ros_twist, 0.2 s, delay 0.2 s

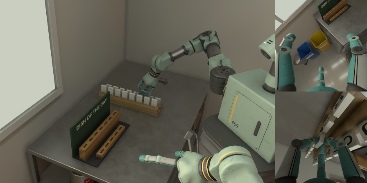R 142 -693 87, 22 -27 -94, 79 62 0, 10, tips 0 -18 146, 9 6 145, -8 6 146. L 490 69 364, 30 -70 -64, -90 -44 5, 142, tips 0 82 147, 71 -41 147, -71 -41 147. Base. Camera 840 519 991, -40 -74 -54, -90 44 6

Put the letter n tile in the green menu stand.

right_twist: {linear: {x: 0.047, y: 0.028, z: 0.099}, angular: {x: 0.08, y: 0.06, z: -0.71}}
right_gripper: {position: 0.000}
right_thumb: {thumb_x: 0.000, thumb_y: 0.000, thumb_z: 0.000}
right_index: {index_x: 0.006, index_y: -0.006, index_z: -0.002}
right_middle: {middle_x: -0.007, middle_y: -0.003, middle_z: 0.001}
left_twist: {linear: {x: 0.000, y: 0.000, z: 0.000}, angular: {x: 0.00, y: 0.00, z: 0.00}}
left_gripper: {position: 0.142}
left_thumb: {thumb_x: 0.000, thumb_y: 0.000, thumb_z: 0.000}
left_index: {index_x: 0.000, index_y: 0.000, index_z: 0.000}
left_middle: {middle_x: 0.000, middle_y: 0.000, middle_z: 0.000}
cmd_vel: {linear: {x: 0.000, y: 0.000}, angular: {z: 0.00}}
